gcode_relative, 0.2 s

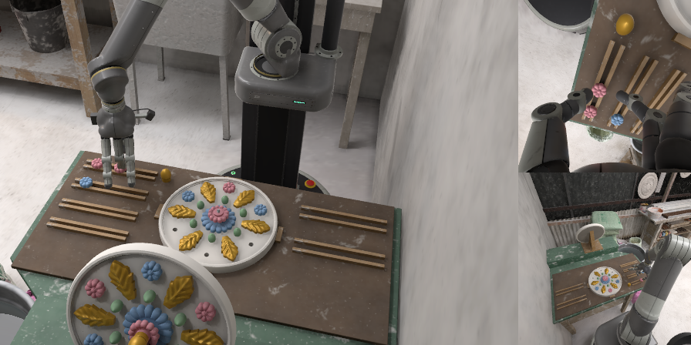R 393 -379 860, 0 1 -100, 96 27 0, 40, tips 0 -33 176, 30 122 159, 0 31 178, -30 124 157. Camera 1484 138 1959, -70 -8 -70, -16 99 4

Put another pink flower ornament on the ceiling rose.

G91 G1 X-3.9 Y-14.3 Z-6.9 A0.3 B-0.5 C3.5 S40.2
